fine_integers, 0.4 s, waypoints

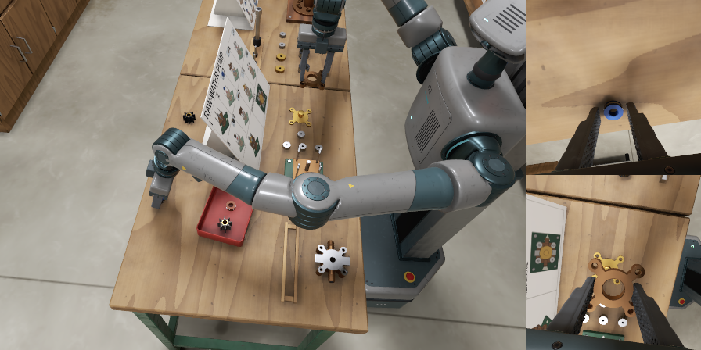R 449 -158 172, 0 0 -100, -100 6 0, 56. L 886 206 18, 30 -3 -95, 8 100 0, 40. Base. Camera 630 733 944, -4 -56 -83, -100 -2 6
44916,-15815,17194,21504,-22895,43,5550,88633,20649,1788,1166,28382,-228,3968,0,0,0

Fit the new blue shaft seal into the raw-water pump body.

44929,-15805,17292,21530,-22900,55,4551,88628,20675,1792,1190,28401,-259,0,23,55,1
